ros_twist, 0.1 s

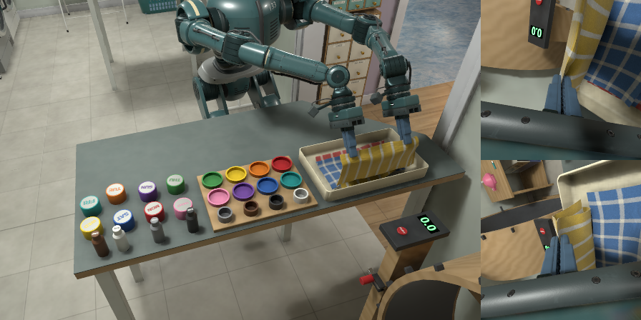R 720 -29 124, 62 -11 -78, -77 12 -63, 2. L 746 143 121, 62 -11 -78, -77 14 -62, 3. Base. Camera 1301 -645 822, -67 32 -67, 45 89 -2

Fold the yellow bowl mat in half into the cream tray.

right_twist: {linear: {x: 0.000, y: 0.000, z: 0.000}, angular: {x: 0.00, y: 0.00, z: 0.00}}
right_gripper: {position: 0.001}
left_twist: {linear: {x: 0.000, y: 0.000, z: 0.000}, angular: {x: 0.00, y: 0.00, z: 0.00}}
left_gripper: {position: 0.001}
cmd_vel: {linear: {x: 0.000, y: 0.000}, angular: {z: 0.00}}
